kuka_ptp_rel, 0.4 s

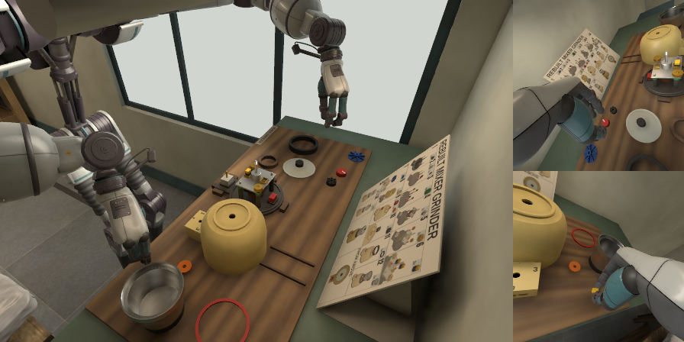R joints 97 62 -106 126 35 -85 109, 585 -293 64, -2 -2 -100, 83 -56 0, 0, tips 21 45 153, 24 72 155, 9 55 79. L joints 114 55 -108 85 108 -44 -21, 808 306 196, -1 1 -100, -72 70 1, 27, tips 21 -34 153, 34 -81 155, 9 -82 154. Torso joints 518. Base. Camera 1026 -508 629, -40 67 -62, 87 50 -2

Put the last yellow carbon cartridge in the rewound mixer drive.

R: PTP_REL {A1 -3.63, A2 7.46, A3 0.14, A4 3.28, A5 -10.11, A6 12.52, A7 13.99}
L: PTP_REL {A1 0.16, A2 0.05, A3 0.02, A4 0.11, A5 -0.08, A6 -0.05, A7 0.11}
